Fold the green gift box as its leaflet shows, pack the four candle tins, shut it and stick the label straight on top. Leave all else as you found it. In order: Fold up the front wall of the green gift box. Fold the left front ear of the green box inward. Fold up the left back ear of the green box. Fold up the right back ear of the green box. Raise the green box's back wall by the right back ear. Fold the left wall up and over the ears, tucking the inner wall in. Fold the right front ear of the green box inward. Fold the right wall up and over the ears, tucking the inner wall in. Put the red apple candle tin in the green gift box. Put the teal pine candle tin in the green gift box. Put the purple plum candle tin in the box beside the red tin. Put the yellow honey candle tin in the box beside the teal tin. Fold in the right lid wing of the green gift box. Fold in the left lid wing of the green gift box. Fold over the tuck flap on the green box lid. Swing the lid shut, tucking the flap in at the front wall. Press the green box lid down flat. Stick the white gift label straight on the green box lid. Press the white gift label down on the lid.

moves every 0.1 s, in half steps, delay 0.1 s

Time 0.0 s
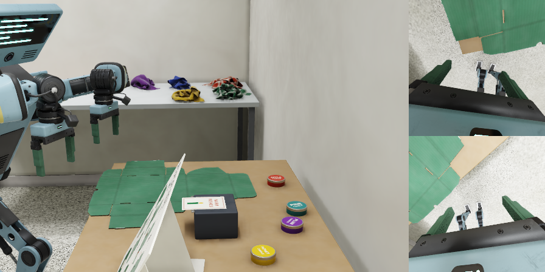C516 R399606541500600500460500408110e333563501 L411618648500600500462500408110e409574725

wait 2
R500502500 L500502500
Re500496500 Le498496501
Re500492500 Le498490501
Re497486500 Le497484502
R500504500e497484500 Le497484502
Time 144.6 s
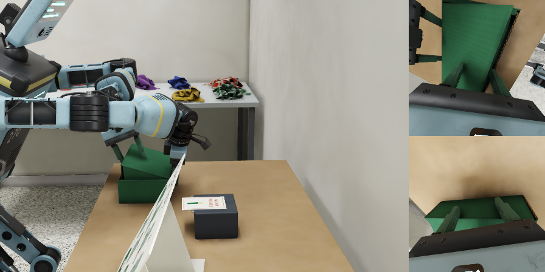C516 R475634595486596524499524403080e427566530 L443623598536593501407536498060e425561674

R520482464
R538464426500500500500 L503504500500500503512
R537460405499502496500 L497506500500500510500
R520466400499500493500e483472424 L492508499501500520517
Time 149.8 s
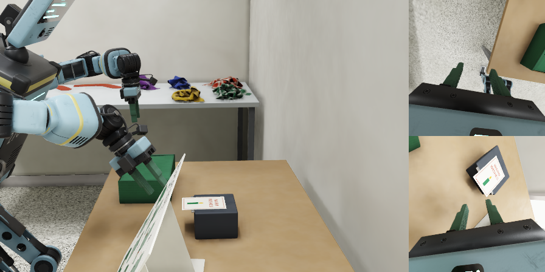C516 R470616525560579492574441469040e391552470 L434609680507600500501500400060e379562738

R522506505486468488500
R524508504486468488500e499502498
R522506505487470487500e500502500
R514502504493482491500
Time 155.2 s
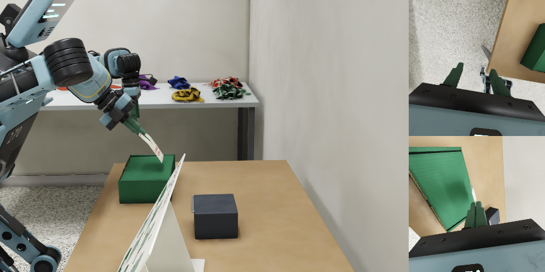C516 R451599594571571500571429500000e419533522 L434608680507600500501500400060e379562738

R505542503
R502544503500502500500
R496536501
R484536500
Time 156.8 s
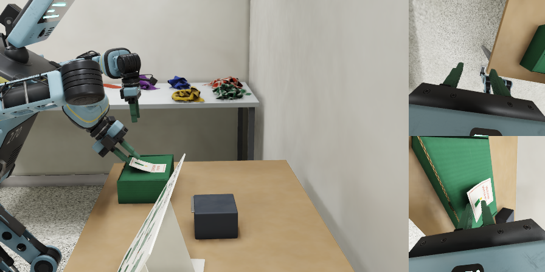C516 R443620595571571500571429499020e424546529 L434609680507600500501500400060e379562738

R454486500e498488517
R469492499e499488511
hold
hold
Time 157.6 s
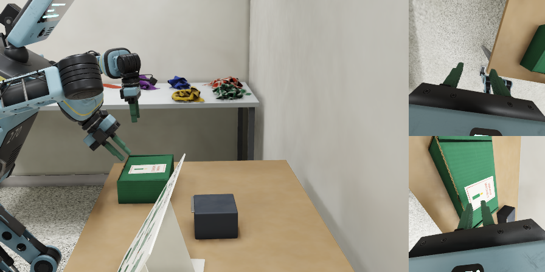C516 R438615595565576499576435499012e423543529 L434609680507600500501500400060e379562738

R554498501502500522500
R554512501501500517500
R553514499499500518500
R552516497499500518500
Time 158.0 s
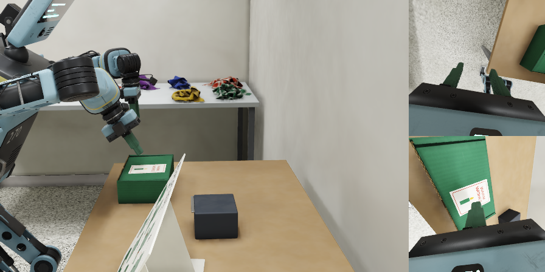C516 R450615595551586499586449499000e422543522 L434609680507600500501500400060e379562738

R550518499501500517500e504518499
R548520500501500517500e505518503
R544524501501500517500e506520508
R531544501
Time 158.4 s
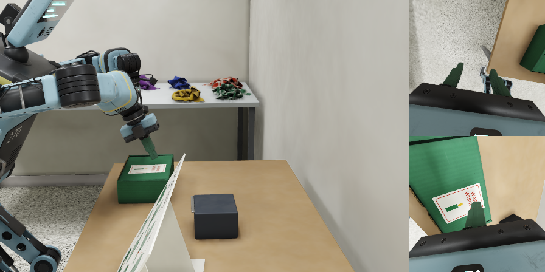C516 R460618595538592499592462499000e423547521 L434608680507600500501500400060e379561738

R516560500500500503500
R504542499
hold
R500494500
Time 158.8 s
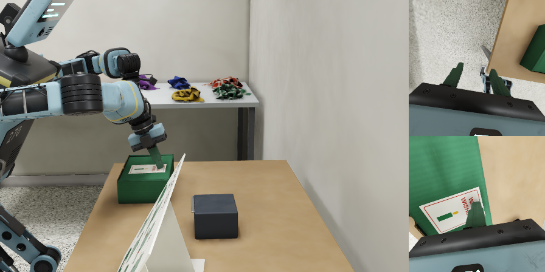C516 R464626595536593500593464499000e425553523 L434608680507600500501500400060e379561738

R494476499500500503500
R464476500501500514500
R439494500501500527500e498494491 Le501500502
R454520500501500520500
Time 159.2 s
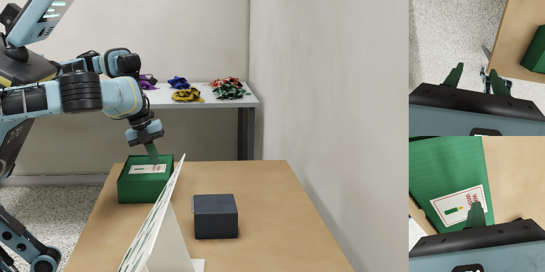C516 R459623595529596500596471499000e424552522 L434609680507600500501500400060e379561738

R484534500499500508500
R498526501
R500508500
R500492500
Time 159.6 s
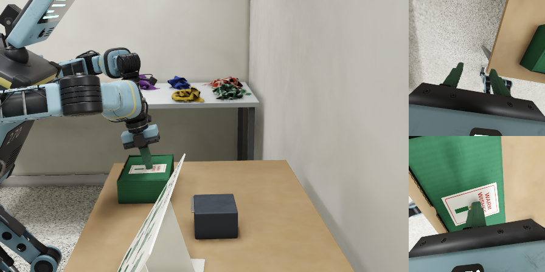C516 R455627595522597500597478499000e425553522 L434608680507600500501500400060e379561738

R494474499500500503500
R467476501501500514500
R439494500500500526500
R454520500501500520500e502512499
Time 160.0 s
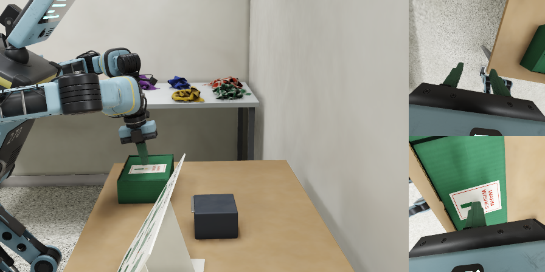C516 R450623595515599500599485499000e424552521 L434609680507600500501500400060e379561738

R484534500e502512503
R498528501
R500508500
R500490500
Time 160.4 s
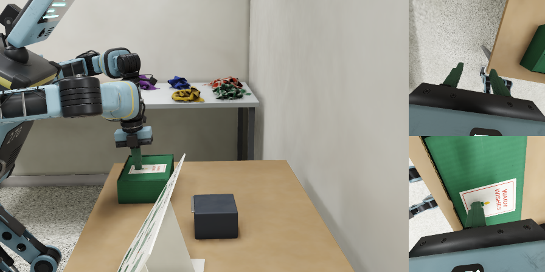C516 R446627595509600500600491499000e425554521 L434608680507600500501500400060e379561738

R500466500500500503530
R501434502
R500416500500500503540
R500408500500500503530e489452499
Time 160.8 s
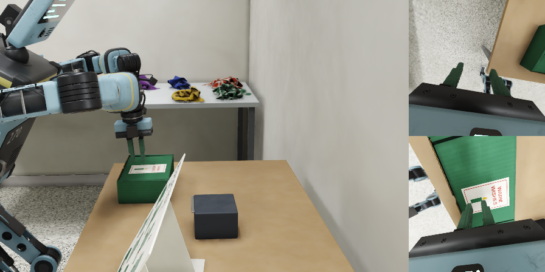C516 R446617595508600500600492499028e424551521 L434609680507600500501500400060e379561738

R500414500
R500448500
R500484500
hold
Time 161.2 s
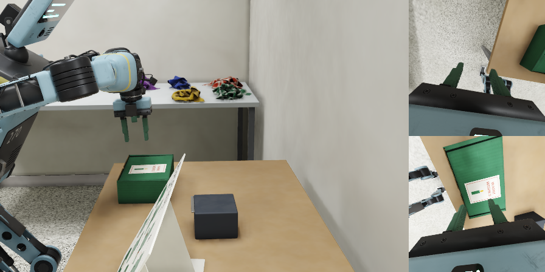C516 R446603595507600500600493499050e422543520 L434609680507600500501500400060e379561738

hold
hold
hold
hold
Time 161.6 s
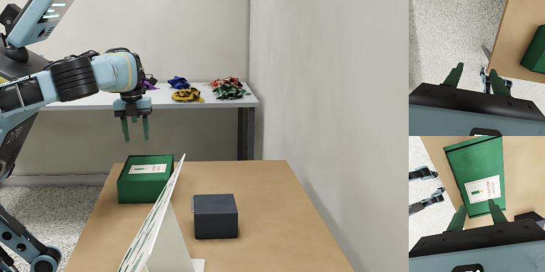C516 R446603595507600500600493499050e422543520 L434609680507600500501500400060e379561738

hold
hold
hold
hold
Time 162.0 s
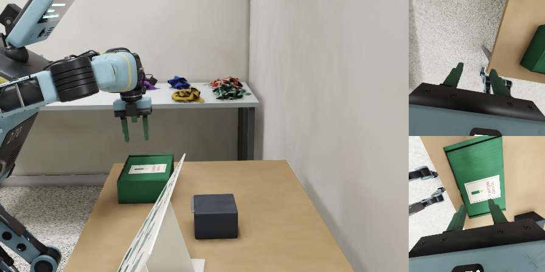C516 R446603595507600500600493499050e422543520 L434609680507600500501500400060e379561738

done
